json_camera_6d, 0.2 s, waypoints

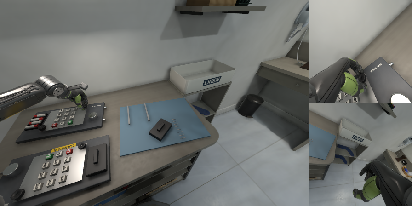R 436 66 284, 0 76 64, 18 -63 75, 28, tips 15 17 124, 15 77 125, 6 43 74, -10 40 66, -21 39 60. L -399 14 636, 0 75 66, 21 64 -74, 30, tips 15 -24 124, 24 -69 125, 6 -69 126, -10 -40 66, -21 -39 59. Base. Head 10 41. Camera 471, 0 -76 -65
{"right": {"position": [0.436, 0.066, 0.284], "rotation": [-0.984, -0.118, 0.134, 0.179, -0.634, 0.752], "gripper": 0.028, "thumb": [0.015, 0.017, 0.124], "index": [0.015, 0.077, 0.125], "middle": [0.006, 0.043, 0.074], "ring": [-0.010, 0.040, 0.066], "little": [-0.021, 0.039, 0.060]}, "left": {"position": [-0.399, 0.014, 0.636], "rotation": [0.977, -0.143, 0.161, 0.215, 0.640, -0.737], "gripper": 0.030, "thumb": [0.015, -0.024, 0.124], "index": [0.024, -0.069, 0.125], "middle": [0.006, -0.069, 0.126], "ring": [-0.010, -0.040, 0.066], "little": [-0.021, -0.039, 0.059]}, "base": [0.000, 0.000, 0.000], "head": [0.179, 0.710]}

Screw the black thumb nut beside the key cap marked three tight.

{"right": {"position": [0.436, 0.066, 0.284], "rotation": [-0.984, -0.118, 0.134, 0.179, -0.634, 0.752], "gripper": 0.028, "thumb": [0.015, 0.017, 0.125], "index": [0.015, 0.077, 0.125], "middle": [0.006, 0.043, 0.074], "ring": [-0.010, 0.040, 0.066], "little": [-0.021, 0.039, 0.060]}, "left": {"position": [-0.399, 0.014, 0.635], "rotation": [0.980, -0.131, 0.149, 0.198, 0.636, -0.746], "gripper": 0.022, "thumb": [0.015, -0.028, 0.124], "index": [0.024, -0.065, 0.125], "middle": [0.007, -0.064, 0.124], "ring": [-0.010, -0.041, 0.066], "little": [-0.021, -0.039, 0.059]}, "base": [0.000, 0.000, 0.000], "head": [0.179, 0.710]}
